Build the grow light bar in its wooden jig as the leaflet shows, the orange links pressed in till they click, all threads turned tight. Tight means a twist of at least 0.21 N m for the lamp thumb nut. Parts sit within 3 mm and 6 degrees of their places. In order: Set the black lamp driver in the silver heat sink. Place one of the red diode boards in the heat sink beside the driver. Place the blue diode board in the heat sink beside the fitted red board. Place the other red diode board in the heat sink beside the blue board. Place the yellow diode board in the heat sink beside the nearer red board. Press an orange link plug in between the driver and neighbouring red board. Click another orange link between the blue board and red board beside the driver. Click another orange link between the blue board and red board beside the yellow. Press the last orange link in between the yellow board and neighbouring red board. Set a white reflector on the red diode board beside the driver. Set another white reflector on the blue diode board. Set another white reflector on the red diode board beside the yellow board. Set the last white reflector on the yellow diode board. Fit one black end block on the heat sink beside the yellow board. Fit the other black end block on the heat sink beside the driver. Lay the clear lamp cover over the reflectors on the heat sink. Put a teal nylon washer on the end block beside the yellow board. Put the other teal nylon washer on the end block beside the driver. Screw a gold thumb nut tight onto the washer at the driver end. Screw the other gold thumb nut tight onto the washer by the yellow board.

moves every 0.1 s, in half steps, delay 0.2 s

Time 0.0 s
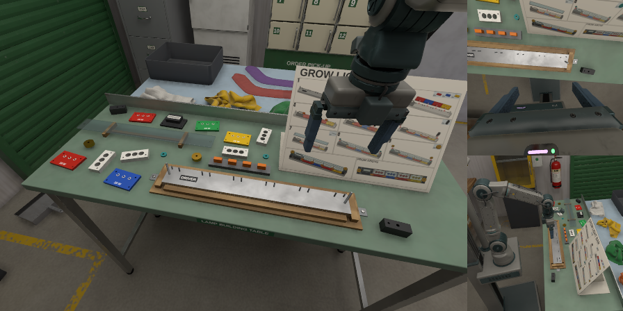C546 R550571323501600500600499498110e540483241

hold
B500500502
B500500508
B500500516
B500500526
B500500534
B500500541
R497500500 B500500547
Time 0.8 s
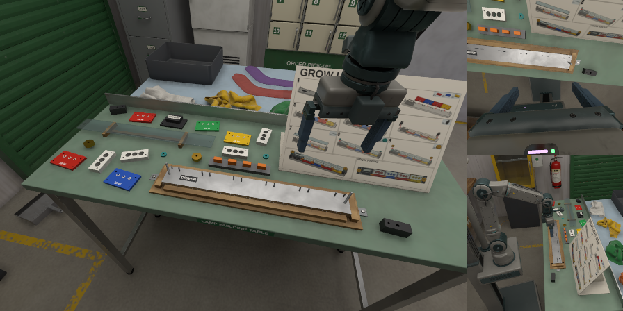C546 R546571324501600500600499502110e539483241

B500500553
B500500559
B500500565
B500500571
B500500575
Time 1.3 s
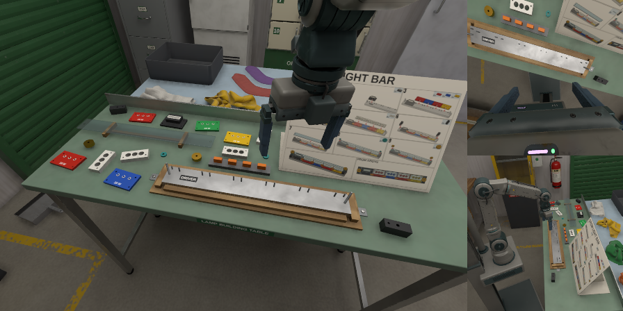C546 R527571323501600500598499520110e536483241

B500500578
B500500581
B500500584
B500500585
B500500585
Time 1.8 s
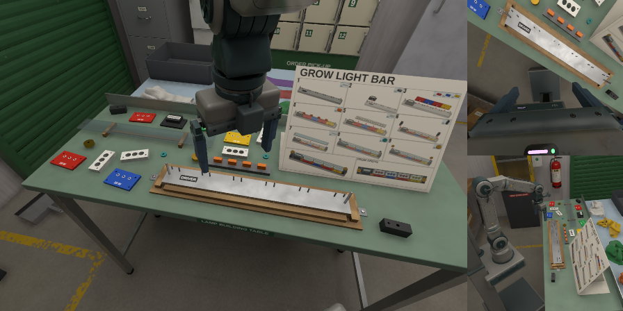C546 R499571316500600501589499546110e530483239

B500500585
B500500584
B500500582
B500500579
B500500576
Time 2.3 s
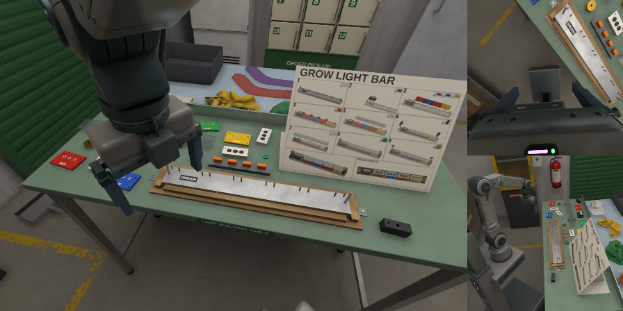C546 R472571298500600501570499571110e525483236

B500500572
B500500567
B500500561
B500500554
B500500548
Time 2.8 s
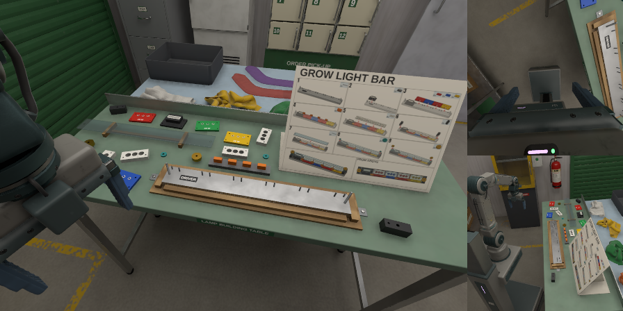C546 R453571277500600501548499588110e522483231

B500500541
B500500534
R501500501 B500500525
B500500517
R500500503 B500500510
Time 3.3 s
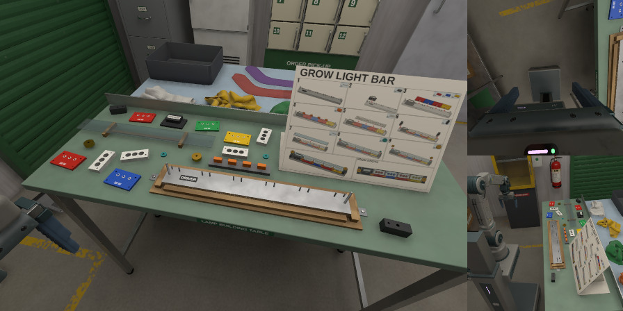C546 R445571261500600501532499595110e520483228

B502500503
B510500500
B521500499
B534500499
B544500499
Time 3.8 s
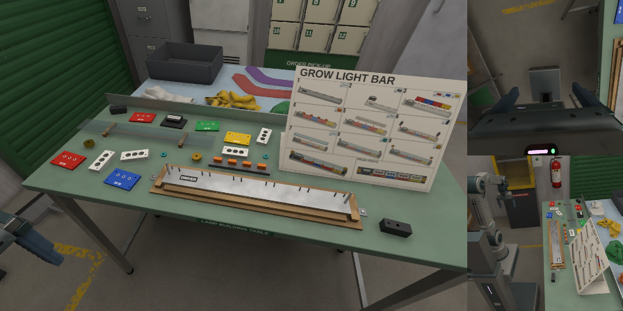C546 R442571259500600501529499596110e518483228

B553500499
B559500499
B563500499
B565500499
B566500499
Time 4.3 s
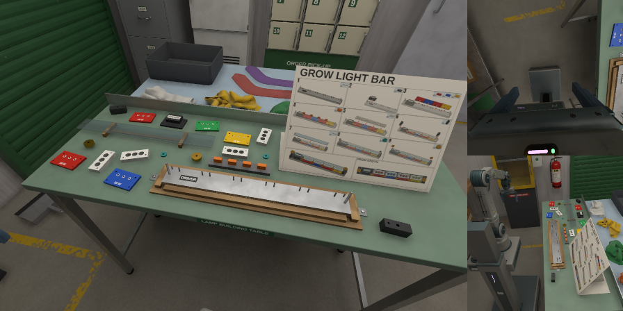C546 R419571266500600501529499596110e495483235

B563500500
B558500500
B551500500
B543500499
B532500500
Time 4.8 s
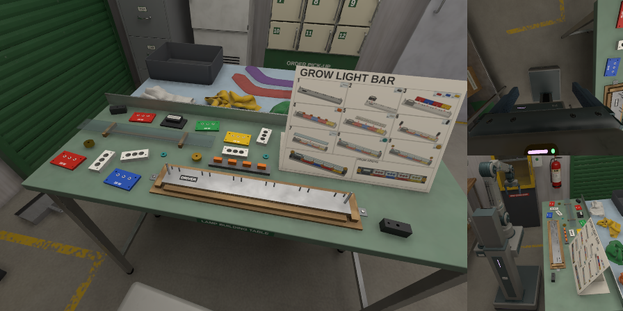C546 R386572276500600501529499596110e463483245

B521500500
R504498499 B509500500
B503500495
B502500485
B505500472
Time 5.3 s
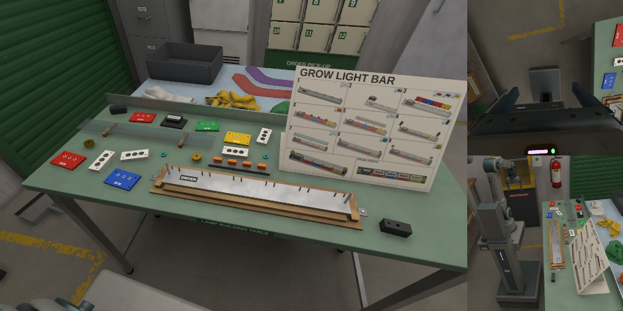C546 R371572281500600501529499596110e448483249

B509500459
R500500503 B512499449
B514499441
B515499434
B516499429
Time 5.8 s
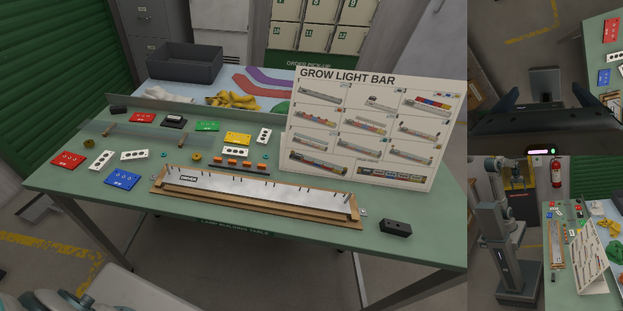C546 R373571292500600501540499592110e446483253

R501500501 B517499423
B517498421
B517498420
B517498422
B517499426
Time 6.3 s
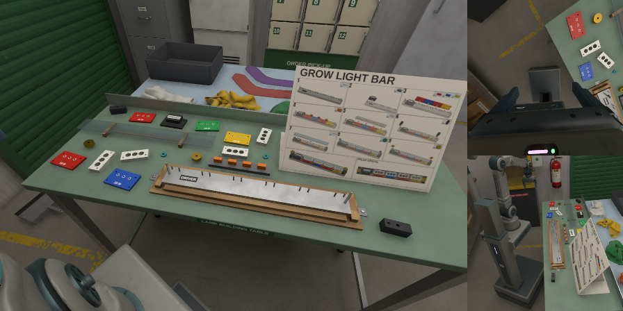C546 R382571320500600501563499578110e441483262

B516499431
B514499437
B512499444
B510499454
R499500499 B508499465
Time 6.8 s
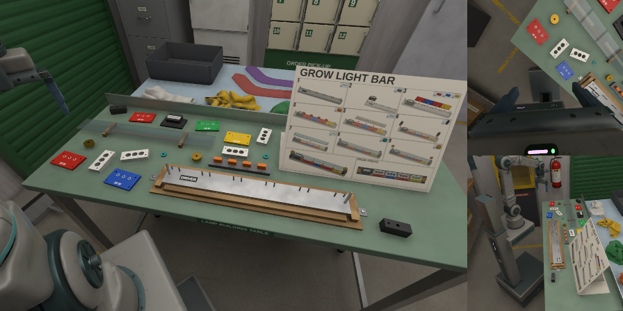C546 R398571343500600501581499558110e439483272

B506499476
R499500499 B503499488
R499500499
hold
hold
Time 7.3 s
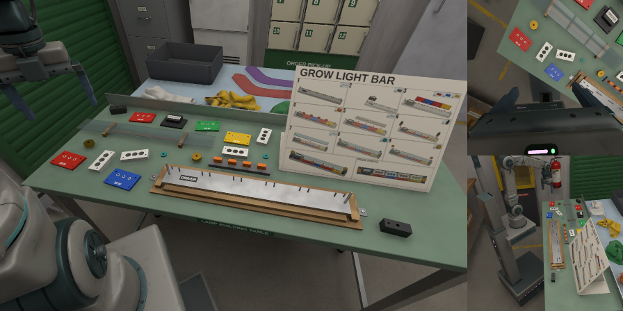C546 R407571352500600500588499548110e439483276

hold
R503498506500498500500 B500500500
R507500513500496500500
R520510531500490500500
R531522551500482500462
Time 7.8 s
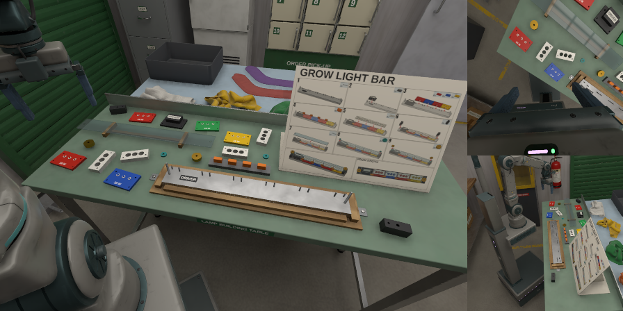C546 R407571352500600501587499549110e439483276

R542540574500472500500
R552556589500466500500
R558566601500464500500
R560568603501464499500
R560570603503462500500
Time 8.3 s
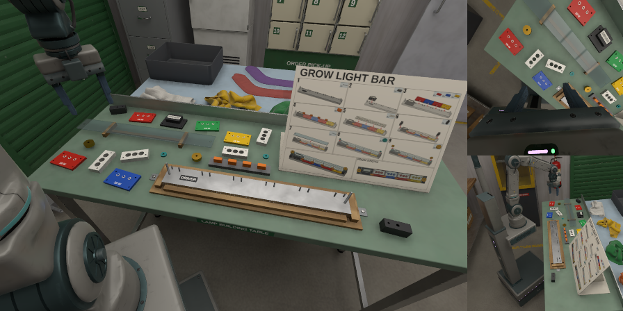C546 R415579368500600500576500565072e435485290

R560570603503462500500
R562570605501462499500
R560570603501462499500
R556570599501464501500
R553570591501466501500
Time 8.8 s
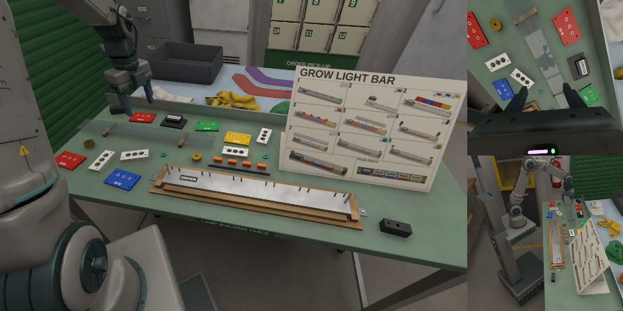C546 R431598396501600500549500587072e434496319

R542566574501474499500
R530558552501482499500
R514540528503490500500
R507524513503494500500
R501512504
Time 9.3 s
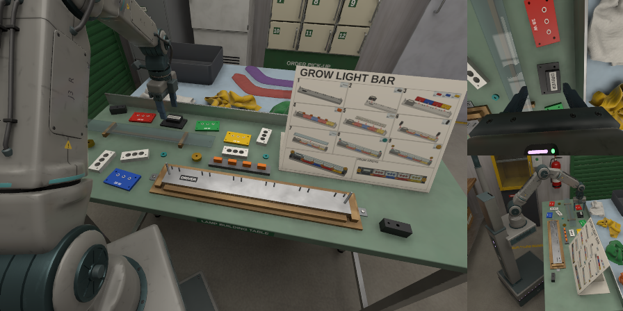C546 R443616417501600500524500597072e441514341

R500504503500500500500
R500500500
hold
hold
hold
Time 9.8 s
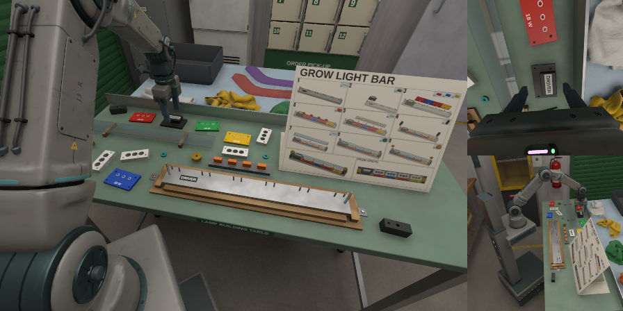C546 R444619419500600500522500598072e441516343

R500504500
R500508500
R497518500
R497528500
R499534499
R500532500500502500500
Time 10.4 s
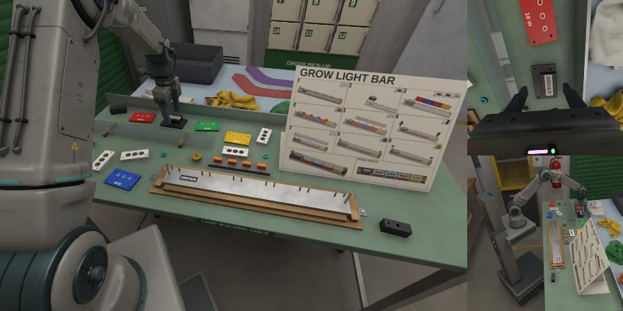C546 R444621419500600501522499598072e441517344

R500522500
R500512500
R500506500
hold
hold
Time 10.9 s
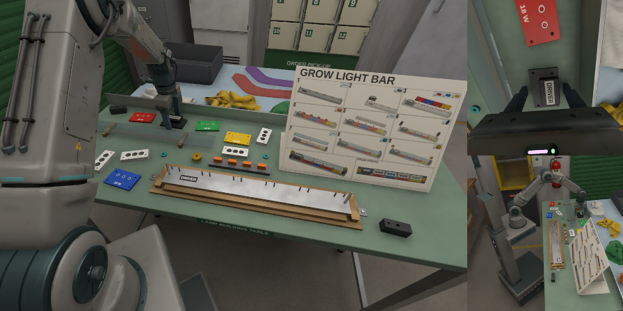C546 R444628419500600500523500597072e441520347

R500498500500500500473
hold
hold
hold
hold
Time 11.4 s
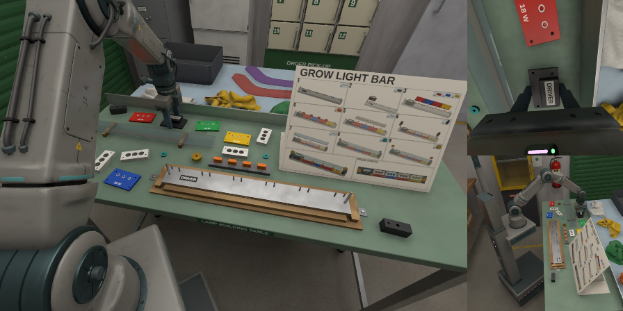C546 R444628419500600500523500597055e441520347

hold
R501492499
R501482496
R504464484
R510448468
R520434441500498500500
R530432414
